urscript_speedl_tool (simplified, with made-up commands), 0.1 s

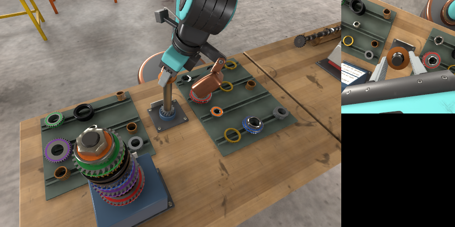R -1 361 386, -31 93 18, 50 -1 87, 52. Camera 559, 1 82 58, 100 -1 0

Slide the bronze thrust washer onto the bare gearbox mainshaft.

speedl(in_tool([-0.002, 0.004, 0.019, 0.03, 0.32, 0.02]), a=5)
rq_move(158)
